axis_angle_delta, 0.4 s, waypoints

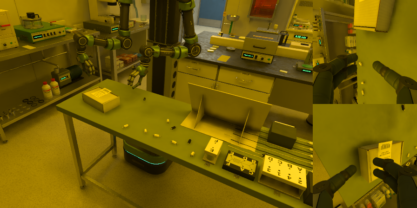R 432 -268 1001, 6 53 -85, 10 84 53, 30, tips 0 -24 146, 12 23 147, -12 23 146. L 400 78 1000, 78 -9 -62, -61 7 -79, 28, tips 0 23 145, 12 -22 147, -12 -22 147. Base. Camera 1369 829 1608, -74 -43 -52, -52 85 4

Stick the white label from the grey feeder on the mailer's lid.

right position: 0.0 -0.2 0.1; rotation: -0.89 0.32 0.32 0.3; gripper: 3.0; thumb: 0.0 0.0 0.0; index: 0.0 0.0 0.0; middle: 0.0 0.0 0.0
left position: 0.0 0.0 0.0; gripper: 2.8; thumb: 0.0 0.0 0.0; index: 0.0 0.0 0.0; middle: 0.0 0.0 0.0
base: 0.0 0.0 0.0
